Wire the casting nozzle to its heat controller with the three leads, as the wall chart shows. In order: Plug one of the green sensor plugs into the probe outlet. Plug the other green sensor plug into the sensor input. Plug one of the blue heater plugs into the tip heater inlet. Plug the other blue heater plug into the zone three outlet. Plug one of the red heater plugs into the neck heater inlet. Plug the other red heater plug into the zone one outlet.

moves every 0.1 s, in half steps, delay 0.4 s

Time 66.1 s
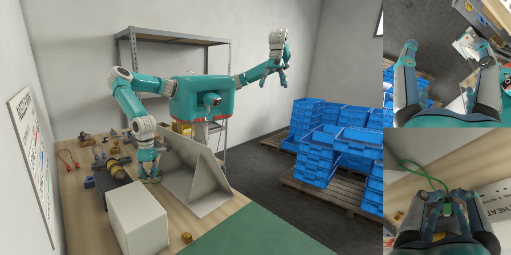C518 R455605414500600500451500413021t500483623i517500623m500519624r481500624e417511465 L597519482499600500411499454126t500573623i573500623m500427623r427500623e631491542

R521526480501466502500m500478488r523500488
hold
Rm500477488
hold
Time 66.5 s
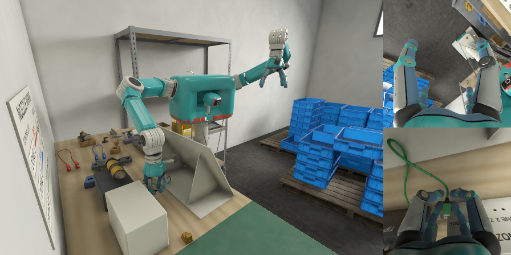C518 R464613403500600501475501403021t500483623i517500623m500518624r481500624e431521457 L597519482499600500411499454126t500573623i573500623m500427623r427500623e631491542

Rr524500488
Rm500476487r524500487
hold
Rr525500487
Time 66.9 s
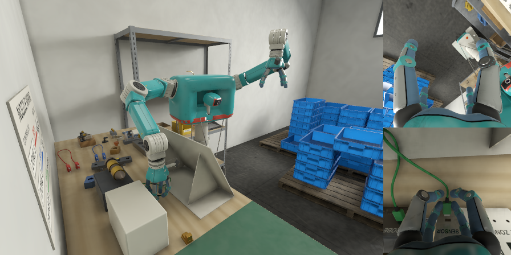C518 R466616401499600501486501401021t500483623i517500623m500518624r481500624e435525455 L597519482499600500411499454126t500573623i573500623m500427623r427500623e631491542

Rm500476486r525500486
R495496495498500499500m500475486
R488496487497500497500e500498500
R489496489497500497500
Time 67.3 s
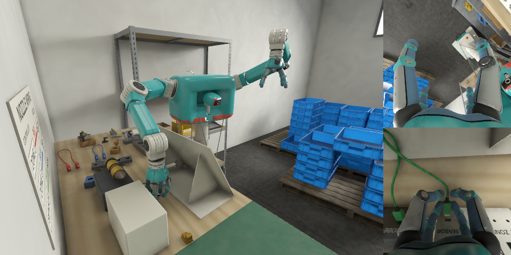C518 R466616401499600501486501401021t500483623i517500623m500518624r481500624e435525455 L597519482499600500411499454126t500573623i573500623m500427623r427500623e631491541

R495494495m500474485r526500485
hold
hold
Rr527500484
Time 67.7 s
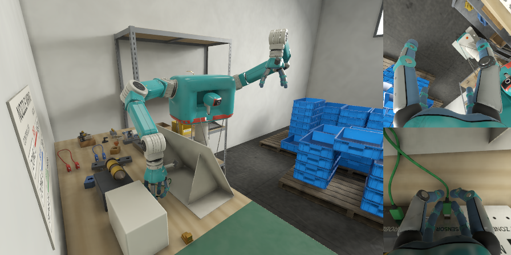C518 R464616399500600500486500401021t500483623i517500623m500518624r482500624e435525455 L597519482499600500411499454126t500573623i573500623m500427623r427500623e631491541

Rm500473484
hold
hold
R496498499r527500483
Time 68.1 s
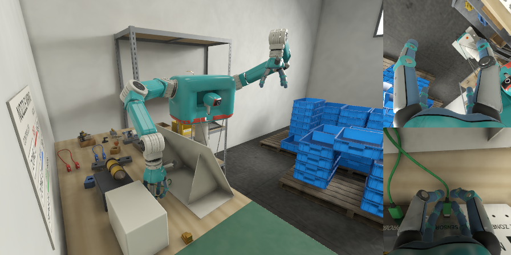C518 R464616399501600500486500401021t500483623i517500623m500518624r482500624e435525455 L597519482499600500411499454126t500573623i573500623m500427623r427500623e631491541

R493498498m500472483r528500483
R493498498
R493496496
Rr528500482
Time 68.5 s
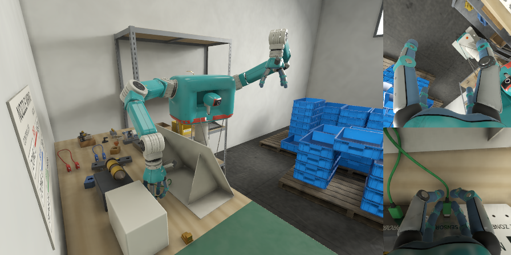C518 R464616399500600500486500401021t500483623i517500623m500518624r482500624e435525455 L597519482499600500411499454126t500573623i573500623m500427623r427500623e631491541

Rm500471482
R496496499r529500482
hold
Rr529500481
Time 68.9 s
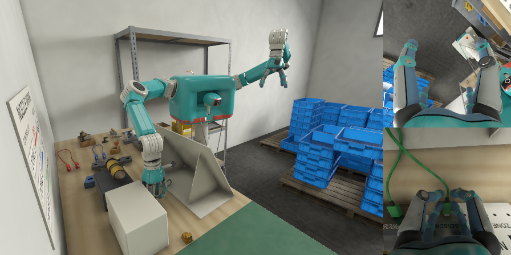C518 R463616398501600500486500401021t500483623i517500623m500518624r482500624e435526455 L597519482499600500411499454126t500573623i573500623m500427623r427500623e631491541

Rm500470481
hold
hold
Rm500470480r530500480
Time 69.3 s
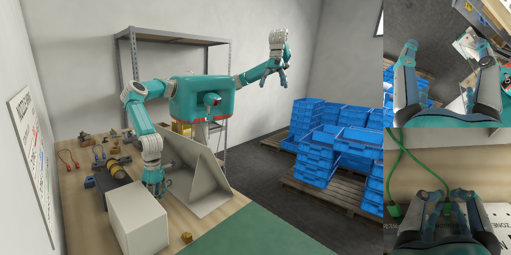C518 R463616398501600500486500401021t500483623i517500623m500518624r482500624e435526455 L597519482499600500411499454126t500573623i573500623m500427623r427500623e631491541

hold
Rm500469480
hold
Rm500469479r531500479
hold
Rm500468479
hold
Rm500468478r531500478
Rr532500478
Rm500467478
hold
Rm500467477r532500477
hold
hold
Rr533500477
hold
hold
Rm500466476r533500476
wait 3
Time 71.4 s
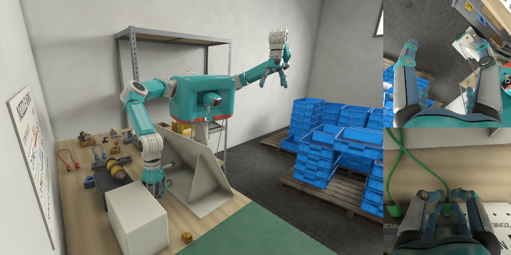C518 R463616398501600500486500401021t500483623i517500623m500518624r482500624e435526455 L597519482499600500411499454126t500573623i573500623m500427623r427500623e631491541

hold
hold
hold
hold
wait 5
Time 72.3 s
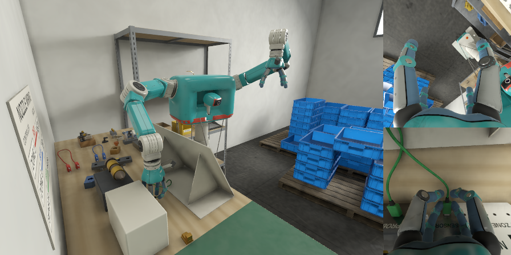C518 R463616398501600500486500401021t500483623i517500623m500518624r482500624e435526455 L597519482499600500411499454126t500573623i573500623m500427623r427500623e631491541

hold
hold
hold
hold
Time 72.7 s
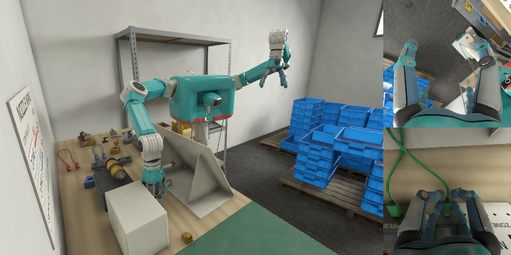C518 R463616398501600500486500401021t500483623i517500623m500518624r482500624e435526455 L597519482499600500411499454126t500573623i573500623m500427623r427500623e631491541

hold
hold
R496498499494500508500
R494500500488500516500
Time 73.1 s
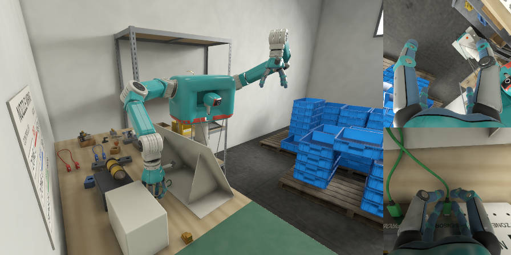C518 R463616398501600500486500401021t500483623i517500623m500518624r482500624e435526455 L597519482499600500411499454126t500573623i573500623m500427623r427500623e631491541

R494500500485500519500
R492498500485500519500
R489498497488500516500
R484498494493500510500
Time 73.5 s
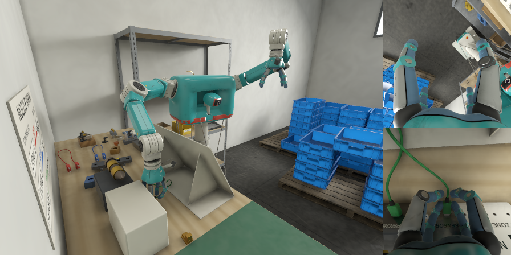C518 R463616398499600498486498401021t500483623i517500623m500518624r482500624e435525455 L597519482499600500411499454126t500573623i573500623m500427623r427500623e631491541

R479498491495502505500
R474496489
R474496489
hold
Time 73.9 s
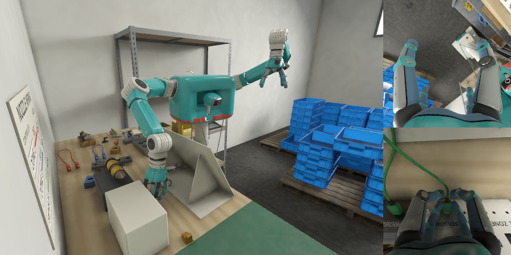C518 R463616398487598489488487402021t500483623i517500623m500518624r482500624e437522454 L597519482499600500411499454126t500573623i573500623m500427623r427500623e631491541

hold
R478496494
R475496491
hold
